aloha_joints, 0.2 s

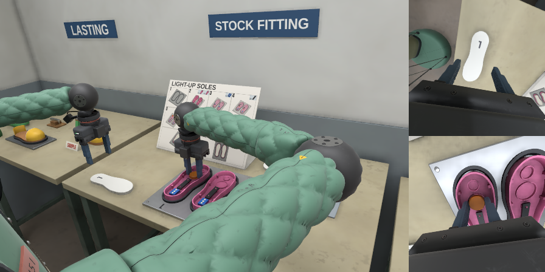R joints 86 -2 -94 87 -94 86 -110, 657 321 35, 0 0 -100, 33 -95 0, 35. L joints 110 105 -106 138 88 -95 -34, 417 538 114, 0 0 -100, 92 38 0, 71. Torso joints 598. Base. Camera 191 -419 574, 52 74 -42, 79 -60 -8
[1.912, 1.833, -1.856, 2.405, 1.537, -1.663, -0.595, 0.65, 1.497, -0.043, -1.637, 1.512, -1.647, 1.498, -1.912, 0.31, 0.598, 0.000, 0.000, 0.000]

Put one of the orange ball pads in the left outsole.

[1.912, 1.833, -1.856, 2.405, 1.537, -1.663, -0.595, 0.65, 1.495, -0.044, -1.639, 1.511, -1.649, 1.496, -1.912, 0.27, 0.598, 0.000, 0.000, 0.000]
